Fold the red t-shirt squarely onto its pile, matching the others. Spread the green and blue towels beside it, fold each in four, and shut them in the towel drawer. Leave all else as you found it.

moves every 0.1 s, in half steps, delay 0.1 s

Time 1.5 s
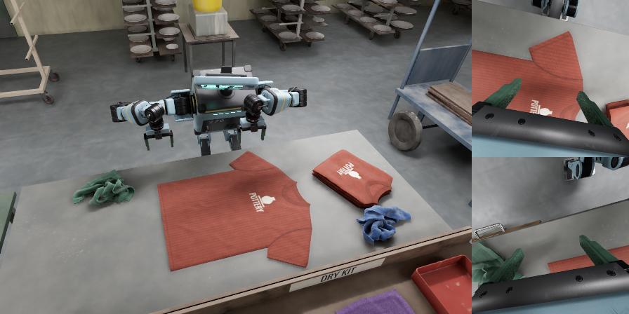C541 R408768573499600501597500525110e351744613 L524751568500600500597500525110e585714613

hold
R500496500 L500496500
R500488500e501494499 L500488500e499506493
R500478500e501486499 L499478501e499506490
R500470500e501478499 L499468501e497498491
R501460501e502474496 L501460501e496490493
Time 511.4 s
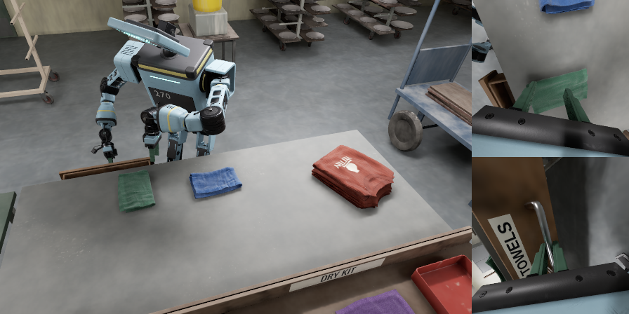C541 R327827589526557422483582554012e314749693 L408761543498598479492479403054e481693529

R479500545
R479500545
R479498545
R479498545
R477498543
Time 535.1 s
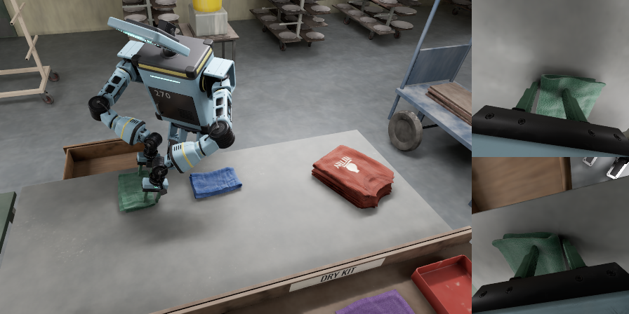C541 R388796549468594488589534530048e339718584 L404797505468594489411467470048e490714531

R496502498498500507500 L496502498497500508500
R496500498497500508493 L496500498497500511492
R494502497495500510500 L494502497497500511500
R494500497495500510494 L494500497495500510495
R494502497497502511500 L496502498495500510500
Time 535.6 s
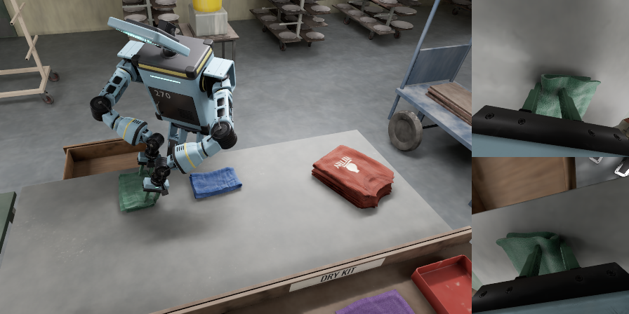C541 R386796549460591486586542529030e342718583 L403797504461591487414458471030e493716532

R499500499497500511497 L497500500497500511496
R499502499495500513500 L496502498497500514500e516504502
R496502498495500515495 L496500498495500515496
R494502497494500517500 L496502498494500517500
R494502497494500517496e526496492 L496500496494500517496
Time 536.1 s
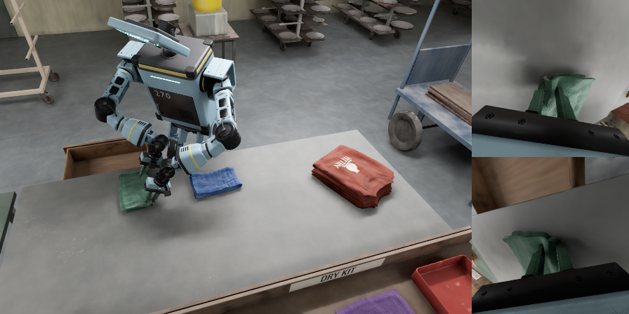C541 R386796548449584482580554527023e348719581 L402797504449584483420446473023e498717533

R494502500495500515500 L496502498495500515500
R496502498495500513494 L496502498495500513494
R496502498495500510500 L496502498495500510500
R497502500497500506495 L499502499498500507495
R497504500498500504500 L500502500498500504500
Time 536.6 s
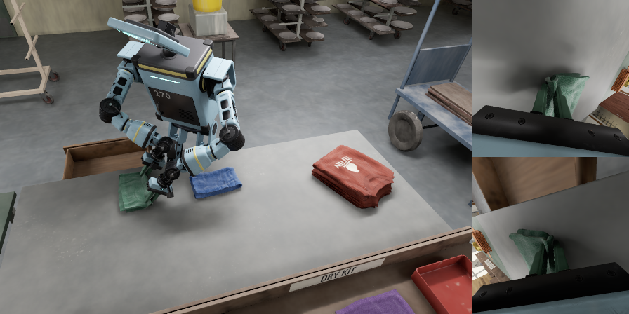C541 R385796548440577479573563525011e353719580 L402797504440577480427437475010e502721534

R497504500500500503494 L499504499498500504495
R497504500500500503500 L499504499500500503495
R499504501500500503495
R500506500500502503495 L499502499499500501500
hold
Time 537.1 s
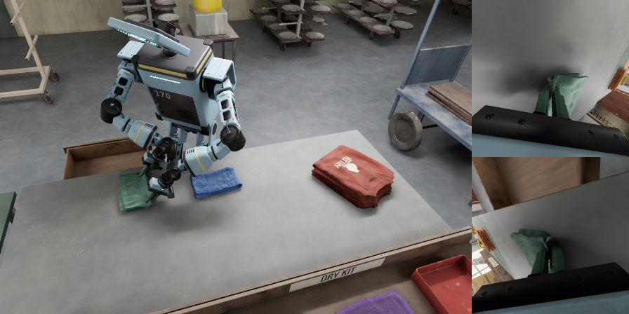C541 R385796548437575479571566524009e354719580 L402797504438576479428435476008e502721535

R499504501
hold
hold
hold
R497500500502498496500 L499498499501498499500
R497494500503498494500 L496492498502498496500
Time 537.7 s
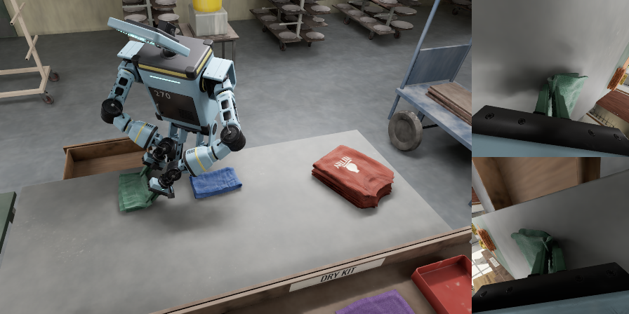C541 R385796548438575479571566524009e354719580 L402797504438576479428435476008e502722535

R493486498503498492500 L492484497502498490500
R489476497505498487500 L490474495505498487500
R487466495506496483500 L489466494506496483500
R487462495508496482500 L487464495508496482500
R486462497508496482500 L486462494508496482500
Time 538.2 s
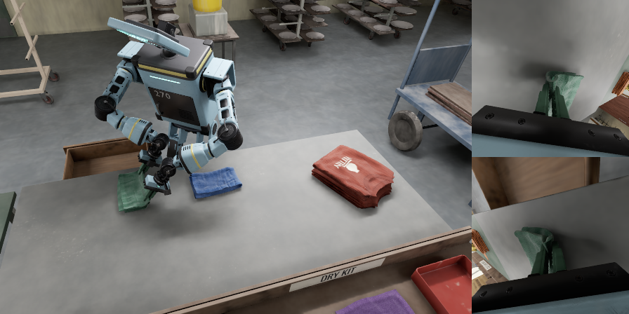C541 R382790547447583480577556529009e343713581 L399791503448583481422444471008e496715532

R485464495508496482500 L485464492506496483500
R483464494506498483500e454470513 L482464492506498483500
R483464494506498483500e459470514 L480464494506498483500
R483466494506498483500 L479466492506498483500
R482468495509498483500 L478466494506498483500
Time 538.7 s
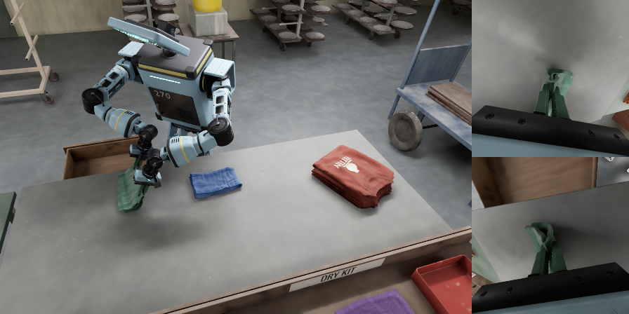C541 R378779546462591484584542534009e331706585 L395781501462591485415459466008e485707530

R480466494509498483500 L478466494506498483500
R479464492506498483500 L482464492506498483500
R478466494506498483500 L487466495506496483500
R478464494506498483500 L490466498506496483500e458470502
R478464491508492485500 L497464500508492485500
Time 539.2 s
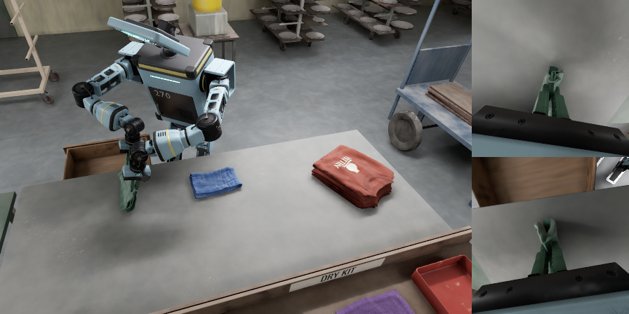C541 R372770544476597490589526538009e321702590 L390771500477597490411474462007e473700530

R478466491509488486500 L503464503508488485500
R478464491509484486500 L504464504507484487500
R478466491507480487500 L505466506507480487500
R475468491507478487500 L510468510507478487500
R475472491507478487500 L510470510507478487500
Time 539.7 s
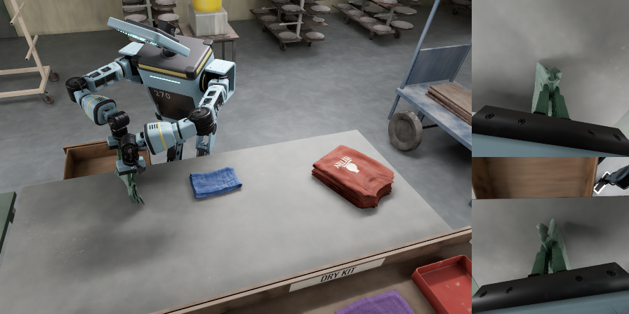C541 R366760542490599494585512551009e314698595 L390761501490599494415488449007e468694530

R478478491506476489500 L508478512506476489500
R479488489504476493500e491490508 L508488514506474492500
R481494488503474497500 L510494513504474496500
R479496487501472499500 L510496513503472497500
R481498488501470499500 L509498516501472499500
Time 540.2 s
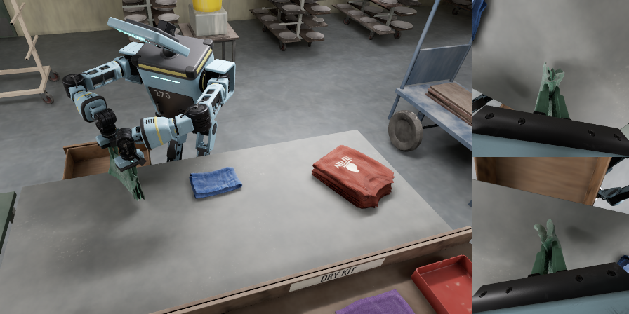C541 R360756539498600498572503570009e311696598 L393757504498600498428497430007e467692531

R481496485501472501500 L505496517501472499500e510488499
R482496484501472501500 L507496519501472499500e510486499
R485498484501472499500 L509498522501472499500
R486498483501472499500 L509496522501472499500
R486498483500470500500 L511498523503472500500
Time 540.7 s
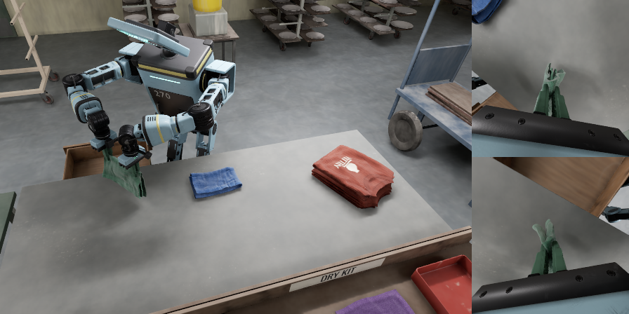C541 R355755534500600499549501587009e311697597 L395756510500600499451499413007e470690530

R488498481500470500500 L511500523503472500500
R489500480500472500500 L511500526501472499500
R492500483501476501500 L509500524501474499500
R493500484501478501500 L508500520501478499500
R495500489500484500500 L507500516500486500500
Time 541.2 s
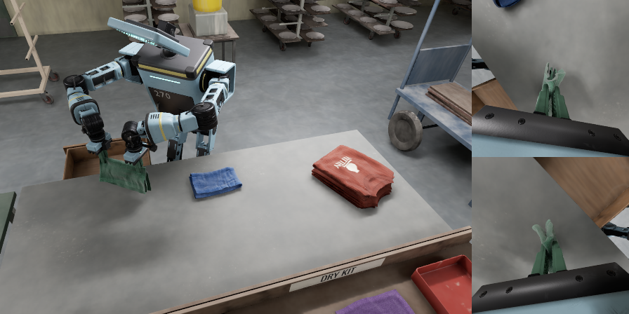C541 R353755530500600500529500596009e313697595 L398756516500600500472500404007e473689530

R497500494500490500500 L504500510500492500500
hold
L501498501
R500500500500498500500 L500500500500498500500
L500500500
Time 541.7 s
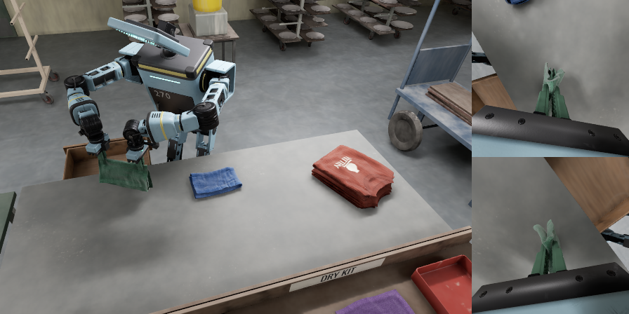C541 R352755529500600500523500597009e314697595 L398756518500600500477500403007e474689529

hold
hold
hold
hold
hold
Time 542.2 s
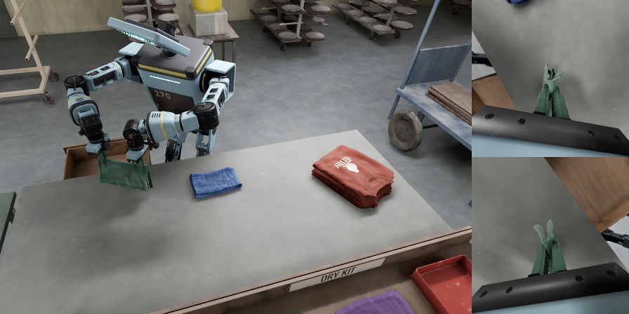C541 R352755529500600500523500597009e314697595 L398756518500600500477500403007e474689529

hold
B497499502
B491494506
B482487511
B472481517
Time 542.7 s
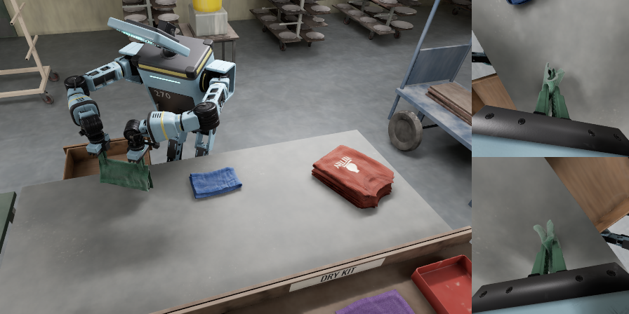C541 R353755530500600500522500598009e314697597 L400756520500600500478500402007e475689535

L498496507 B464475522
B458470525
B454467528
R497500500 B452466530
B450464532
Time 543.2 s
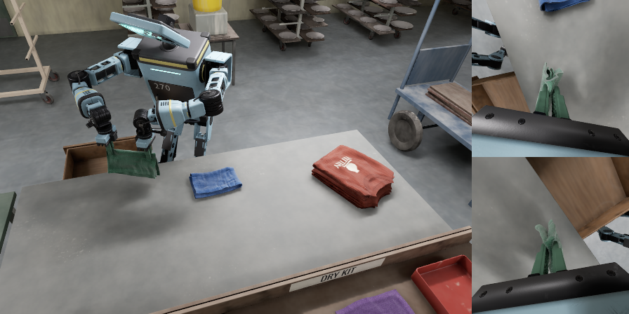C541 R357755550500600500512500599009e312697614 L404756544500600500487500401007e478689567

B451464531
B452466530
B456469528
B462473524
B468478520
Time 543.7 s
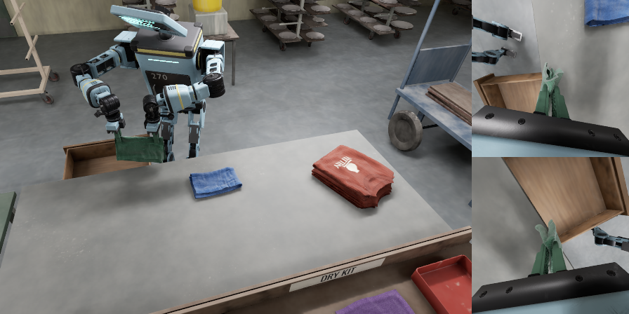C541 R360754573500600500501500600009e308697631 L407756573500600500499500400007e478689603

B476483515
B485489509
B494495504
B499498502
B501496502
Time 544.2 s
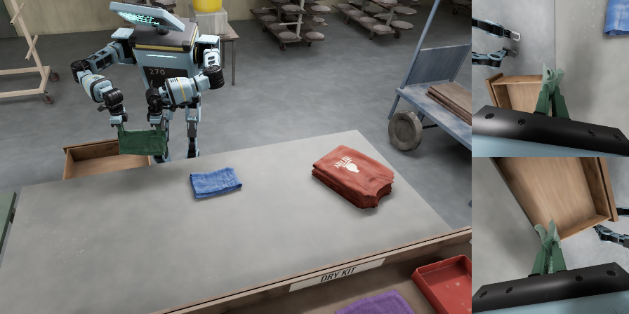C541 R360755581500600500497500600009e306697636 L407756583500600500503500400007e477689613

R500500500 B502492503
B502487505
B502484507
B503481509
B504477510
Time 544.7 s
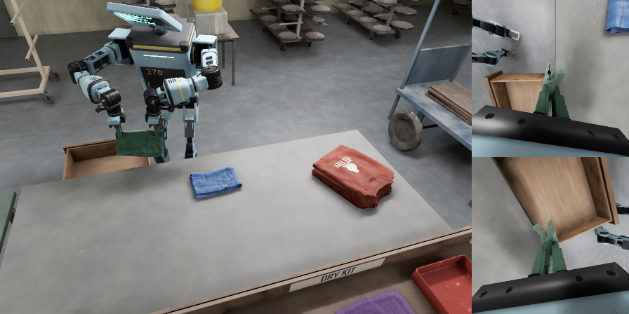C541 R356755580500600500495500600009e300697633 L403756582500600500505500400007e472689614

B505474511
B505472512
B505470513
B506467514
B506466515
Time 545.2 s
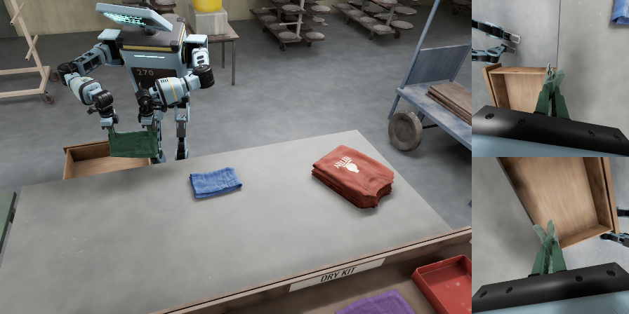C541 R347755577500600500491500600009e288697627 L394756581500600500509500400007e461689616

B507464516
B507463517
B507463517
B507462516
B507462516
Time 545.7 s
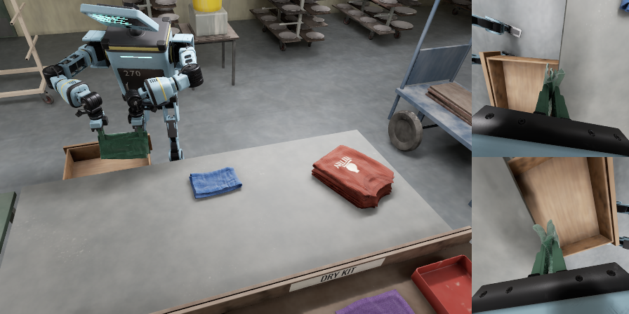C541 R335755572500600500484500599009e273697618 L382756579500600500516500401007e446689618

B507462517
B507463517
B507464516
B507465515
B506467514
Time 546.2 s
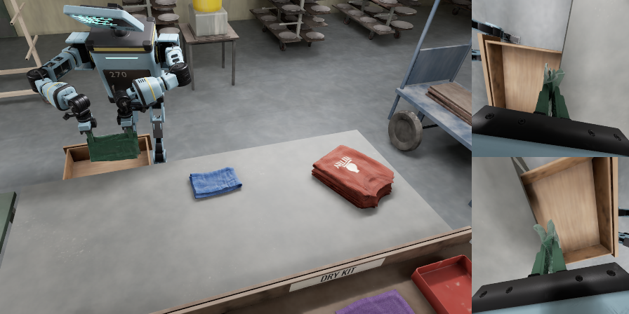C541 R322755565500600500478500597009e258697608 L368756576500600500522500403007e431689620

B505470513
B505472512
B505475511
B504478510
B503481509
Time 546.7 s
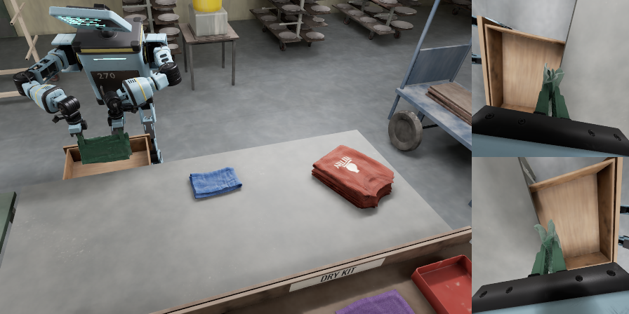C541 R314755561500600500474500596009e248697601 L360756573500600500526500404007e420689620

B503483507
B503487506
B502491504
B501494502
hold
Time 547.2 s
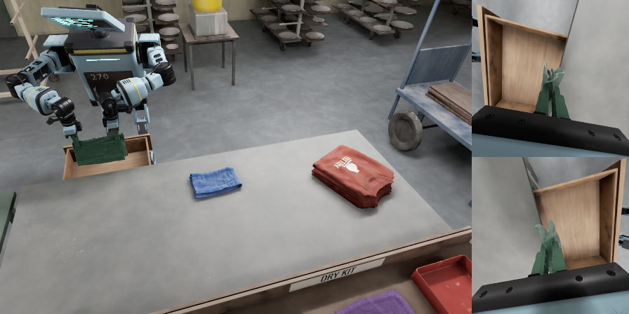C541 R310755558500600500471500596009e244697597 L355756572500600500528500404007e415689620

hold
hold
hold
hold
hold
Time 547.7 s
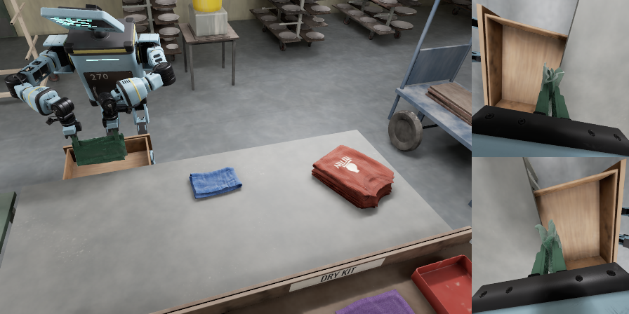C541 R310755558500600500471500596009e244697597 L355756572500600500529500404007e415689620

hold
hold
hold
hold
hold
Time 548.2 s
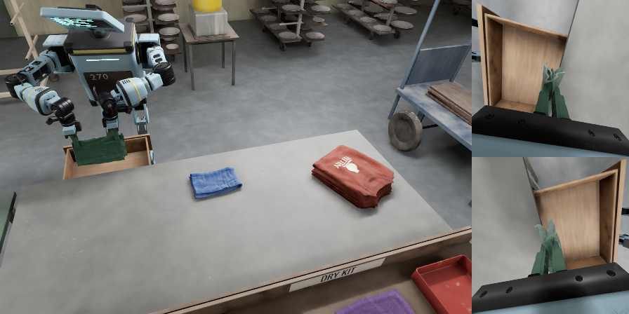C541 R310755558500600500471500596009e244697597 L355756572500600500529500404007e415689620

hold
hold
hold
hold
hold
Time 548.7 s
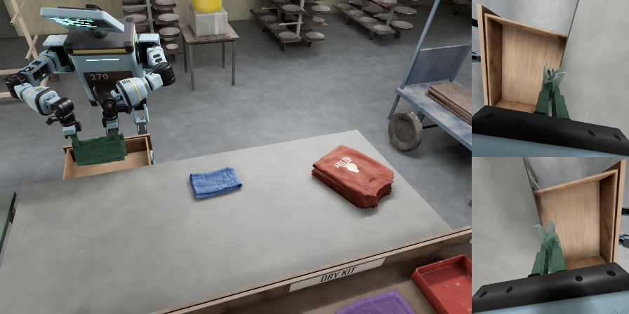C541 R310755558500600500471500596009e244697597 L355756572500600500529500404007e415689620

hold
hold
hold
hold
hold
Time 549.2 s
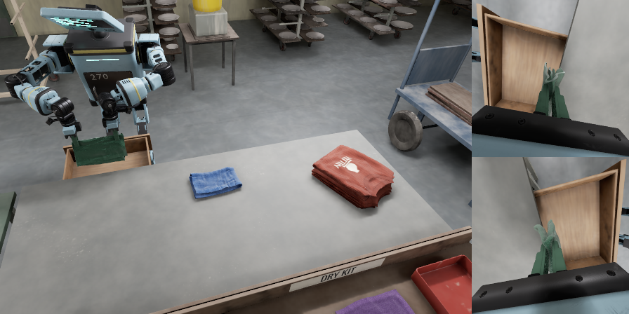C541 R310755558500600500471500596009e244697597 L355756572500600500529500404007e415689620

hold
R500502503 L500504503
R498506504 L500508506
R495514510 L498514510
R495520515 L497518514
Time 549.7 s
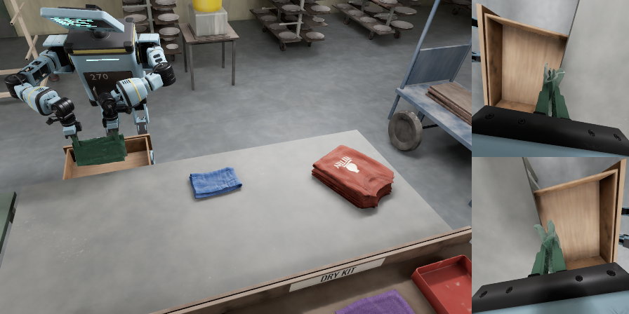C541 R310756559500600500471500596009e243698597 L355757573500600500529500404007e416690620

R494526517 L497526517
R494530517 L498530516
R495532513 L500534511
R498534507 L500534508
R498536504 L501536504
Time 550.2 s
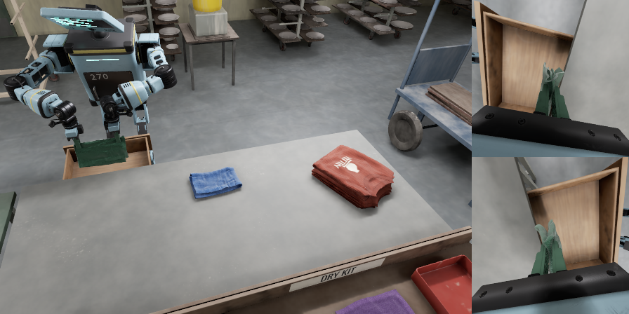C541 R309763563500600500471500596009e241702598 L354765577500600500528500404007e417694620

R499536501 L500536500
R499536499 L500536500
R499536499 L500534500500500500500e496512498
R500534500 L501536499
R500536500 L501536499
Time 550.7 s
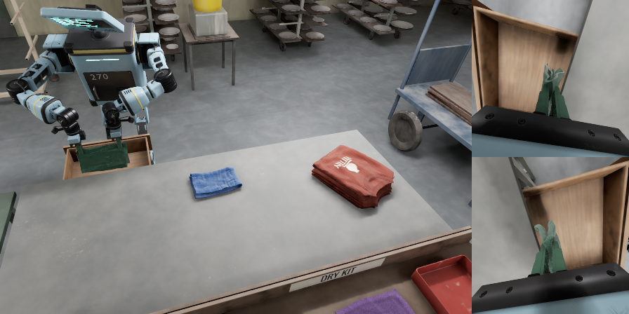C541 R309774563500600500472500596009e241708598 L354775577500600500528500404007e415699619

R500536497e508512500 L501536499
R500536497e508510500 L503536497
R502534493497498500500 L504534493497498500500
R503532486493498498500 L505532485493498498500
R505528479493498498500 L506528480492500497500
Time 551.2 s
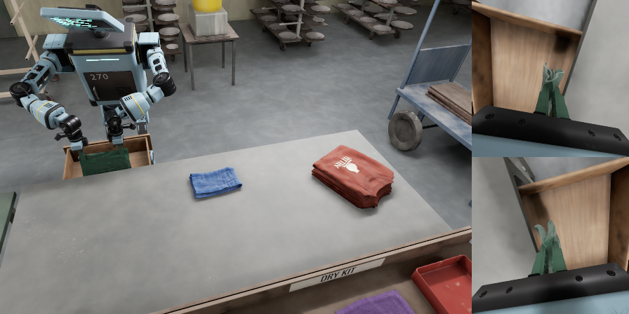C541 R309783562500600499471501596009e244712599 L355784575500600499529499404007e414704619

R505526476493500498500 L508526476493500498500
R506526475492500497500 L509526475494500497500
R508526476492498497500 L508528476493500496500
R505530485493498498500 L506530483492498497500
R503532492493500498500 L503532492492498497500
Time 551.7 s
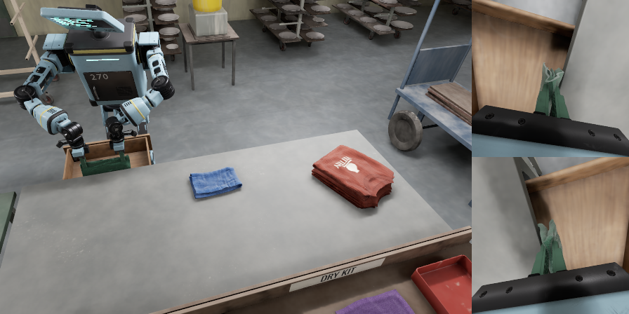C541 R311791556503600493471508595009e247716599 L357792569503600492528492404007e411709619

R500534500492500497500 L500532500493500498500e494510500
R497532508492498497500 L498530507493500498500
R494524517490498498500 L494526517492500497500
R492518524489500497500 L494522525489500497500
R492516529490500495500 L492514529490500498500
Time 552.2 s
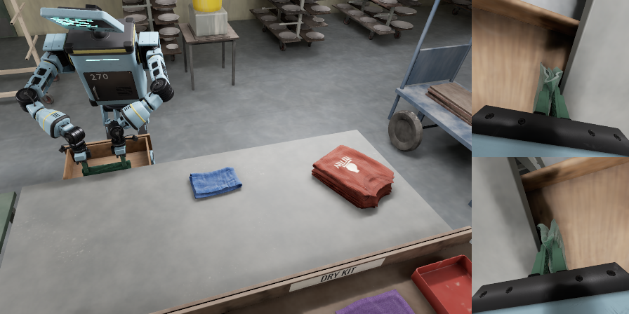C541 R310800558505599484472517594009e243720601 L356801572505599484528483405007e411712619

R491512531492500497500e473500506 L492510529492500497500
R491510531492500497500 L491510531492498497500
R492510529492500497500 L491512531492498497500
R492514529490500498500 L492516529489500497500
R492516527489498497500 L494518525487502495500
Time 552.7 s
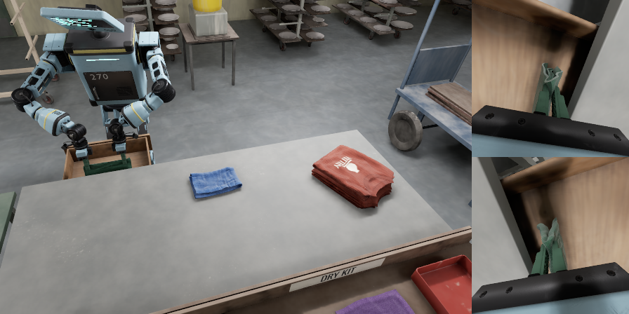C541 R308803566507597477472524593009e237721603 L354804579507597477528476407007e412713620

R492520527487500495500 L494520525487500495500
R492522524487500495500 L492522524489500497500
R492524524487500495500 L492524524489500497500e492514500
R494522522487500495500 L494522522489500497500
R494524522489500497500 L494522522487500495500
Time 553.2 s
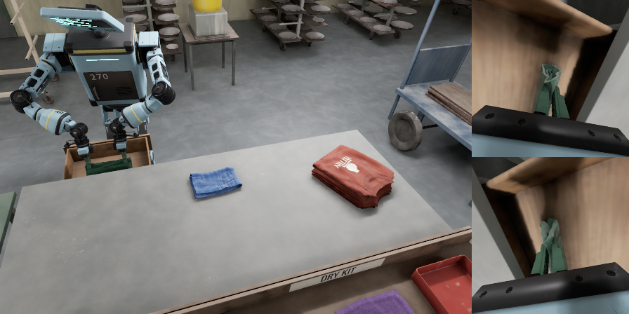C541 R306809573510594467473535590009e231727607 L352810586510594466527465410007e410718620

R494522522487500498500 L494524522487500495500
R494524522486500497500e491518514 L494526522489500497500
R494524522487500495500 L492524521489500497500
R494524522490500495500 L494524520489500497500
R494526522489500497500 L494526522490500495500
